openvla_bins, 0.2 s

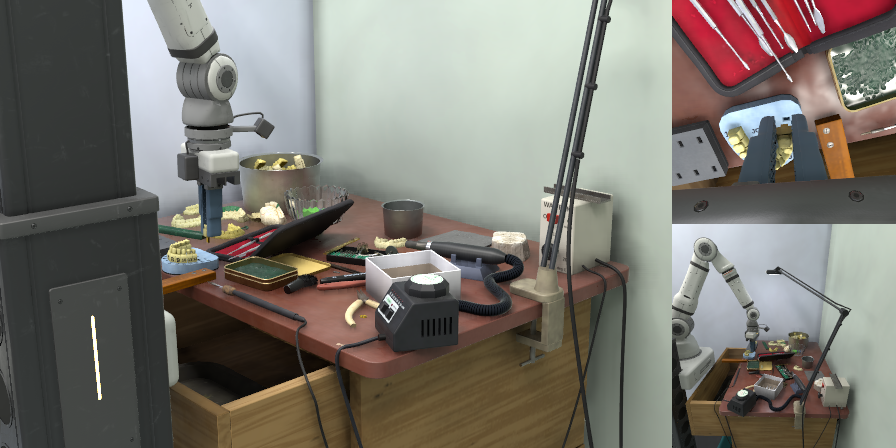R -187 4 1498, -1 97 26, 52 22 -83, 12. Base. Camera 469, -2 -96 -27

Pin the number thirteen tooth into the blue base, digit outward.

129 128 128 128 127 128 0 128 128 128
